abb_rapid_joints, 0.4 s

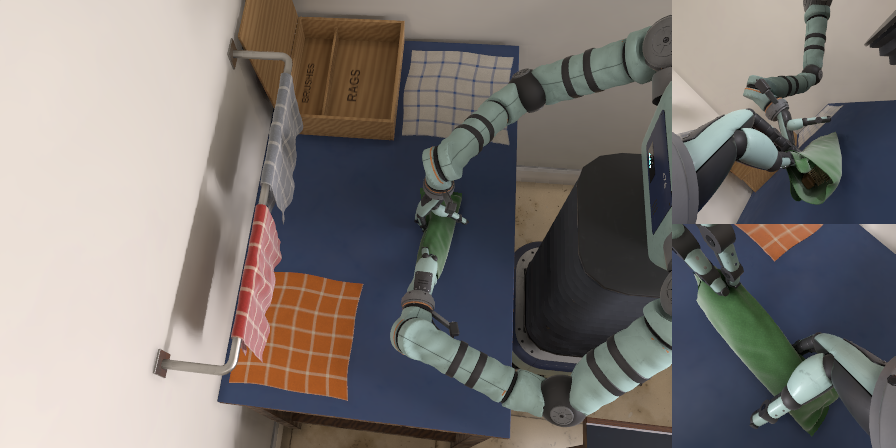R joints 54 16 -42 84 87 -115 100, 459 14 43, -57 21 -79, 82 5 -58, 81, tips 13 -10 103, 18 89 104, 4 89 105. L joints 37 37 -23 79 144 -86 -56, 489 115 101, -3 -64 -76, 3 76 -65, 0, tips 12 -30 105, 16 -41 105, 3 -40 106. Torso joints 237. Base. Camera 519 560 1364, 13 -37 -92, -99 -12 -9
T_ROB_R: MoveAbsJ [54.1,16.3,-41.8,84.1,86.9,-115.4,99.5], vmax, fine, tool0;
T_ROB_R: g_MoveTo 80.6;
T_ROB_R: Set_thumb [12.6,-9.8,103.4];
T_ROB_R: Set_index [17.9,89.0,104.3];
T_ROB_R: Set_middle [3.6,88.7,105.1];
T_ROB_L: MoveAbsJ [37.2,36.8,-22.5,79.1,143.8,-85.8,-55.7], vmax, fine, tool0;
T_ROB_L: g_MoveTo 0.0;
T_ROB_L: Set_thumb [11.5,-30.4,105.5];
T_ROB_L: Set_index [16.3,-41.0,105.0];
T_ROB_L: Set_middle [2.8,-40.3,105.5];
Set_torso [236.8];
Set_base [0.0,0.0,0.0];

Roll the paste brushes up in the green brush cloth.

T_ROB_R: MoveAbsJ [51.8,17.0,-43.0,88.8,80.3,-112.8,101.4], vmax, fine, tool0;
T_ROB_R: g_MoveTo 63.9;
T_ROB_R: Set_thumb [12.8,1.7,104.5];
T_ROB_R: Set_index [17.8,77.6,105.5];
T_ROB_R: Set_middle [3.6,78.7,105.1];
T_ROB_L: MoveAbsJ [37.0,37.1,-22.5,80.0,143.6,-85.4,-55.3], vmax, fine, tool0;
T_ROB_L: Set_thumb [13.7,-47.4,99.8];
T_ROB_L: Set_index [16.3,-29.6,100.3];
T_ROB_L: Set_middle [3.5,-36.0,103.2];
Set_base [0.0,0.1,0.0];
